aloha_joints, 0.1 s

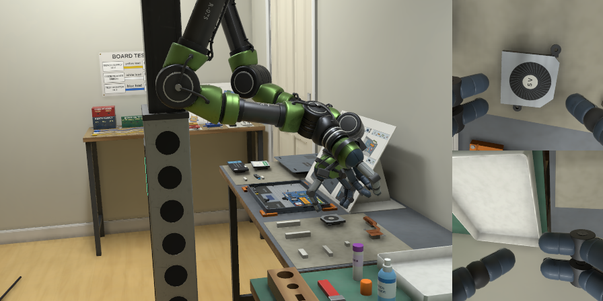R joints 2 -33 113 -64 -63 -56, 347 -351 972, 52 -25 -82, 7 97 -25, 18, tips 0 -18 130, 12 17 131, -12 17 131. L joints -42 12 63 27 -100 45, 346 -76 856, 5 -1 -100, -100 -8 -5, 64, tips 0 41 140, 12 -40 142, -12 -40 142. Torso joints 830. Base. Camera -182 -1409 1327, 16 97 -20, 98 -17 -4
[-0.728, 0.204, 1.092, 0.466, -1.747, 0.778, 0.51, 0.000, 0.041, 0.140, 0.012, -0.040, 0.142, -0.012, -0.040, 0.142, 0.033, -0.582, 1.968, -1.116, -1.094, -0.982, 0.14, 0.000, -0.018, 0.130, 0.012, 0.017, 0.131, -0.012, 0.017, 0.131, 0.830, 0.000, 0.000, 0.000]

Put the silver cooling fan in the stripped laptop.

[-0.728, 0.237, 1.030, 0.473, -1.738, 0.774, 0.50, 0.000, 0.040, 0.140, 0.012, -0.040, 0.142, -0.012, -0.040, 0.142, 0.032, -0.584, 1.969, -1.116, -1.094, -0.981, 0.14, 0.000, -0.018, 0.131, 0.012, 0.017, 0.131, -0.012, 0.017, 0.130, 0.830, 0.000, 0.000, 0.000]
